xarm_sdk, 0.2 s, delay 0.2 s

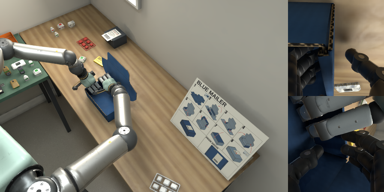R 702 168 71, 28 80 -53, 18 50 85, 26, tips 0 -29 145, 23 17 145, 0 15 143, -23 27 147. L 660 213 30, 29 -8 -95, 28 96 1, 27, tips 0 23 145, 23 -22 147, 0 -22 147, -23 -21 146. Base. Camera 112 -603 1200, 47 37 -80, 63 -78 0
right.set_servo_cartesian([701.8, 167.6, 70.8, 122.2, -0.3, 160.5])
right.set_gripper_position(174)
right.move_thumb(0.0, -28.6, 144.8)
right.move_index(23.0, 16.5, 144.7)
right.move_middle(0.0, 14.9, 143.3)
right.move_ring(-23.0, 27.5, 146.9)
left.set_servo_cartesian([659.9, 212.8, 29.7, 179.4, 17.7, 163.5])
left.set_gripper_position(184)
left.move_thumb(0.0, 23.4, 144.9)
left.move_index(23.0, -22.0, 146.7)
left.move_middle(0.0, -21.7, 146.6)
left.move_ring(-23.0, -21.5, 146.2)
base.move(0.0, 0.0, 0.0)

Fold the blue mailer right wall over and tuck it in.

right.set_servo_cartesian([701.8, 166.8, 74.0, 122.5, -0.1, 160.5])
right.set_gripper_position(265)
right.move_thumb(0.0, -29.3, 145.1)
right.move_index(23.0, 26.7, 146.9)
right.move_middle(0.0, 27.1, 146.0)
right.move_ring(-23.0, 28.2, 146.9)
left.set_servo_cartesian([659.8, 212.6, 29.5, 179.4, 17.7, 163.5])
left.move_thumb(0.0, 23.6, 144.9)
left.move_index(23.0, -22.2, 146.1)
left.move_middle(0.0, -21.0, 146.5)
left.move_ring(-23.0, -20.8, 147.0)
base.move(0.0, -0.1, 0.0)
